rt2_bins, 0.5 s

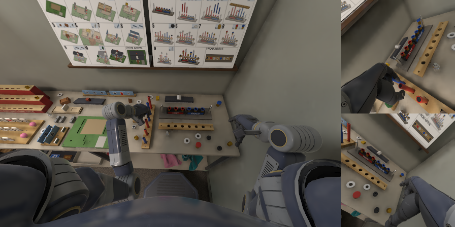R 330 -273 231, 0 0 -100, 100 0 0, 72, tips 15 -12 123, 15 106 124, 6 43 74, -10 40 67, -22 39 60. L 446 162 124, 0 0 -100, -87 50 0, 14, tips 15 -27 124, 15 -68 125, 6 -43 75, -10 -40 66, -21 -39 60. Base. Camera 103 2 700, 56 2 -83, 3 -100 0

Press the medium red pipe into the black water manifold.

0 128 128 128 128 128 128 65 128 128 128 128 128 128 128 128 128 128 128 128 128 128 128 128 128 120 128 128 128 248 128 123 128 128 133 128 128 128 128 128 128 128 128 128 128 128 128 128
